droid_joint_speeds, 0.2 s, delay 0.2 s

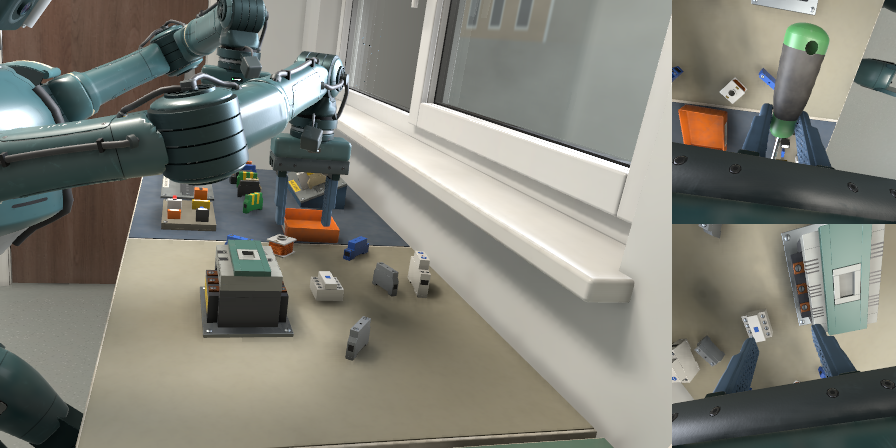R joints 105 9 -87 72 102 -99 -31, 496 1 143, 0 0 -100, -100 -9 0, 60. L joints 120 41 -88 106 119 -105 -21, 383 156 217, -1 1 -100, -100 0 1, 26. Torso joints 243. Base. Camera 377 -850 402, 19 94 -29, 98 -16 12

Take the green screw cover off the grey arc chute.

[-0.07, 0.38, 0.02, 0.81, 0.02, 0.11, 0.42, 0.46, -0.01, 0.00, 0.00, 0.00, -0.01, 0.00, -0.01, 1.00, 0.001, 0.000, 0.000, 0.00]
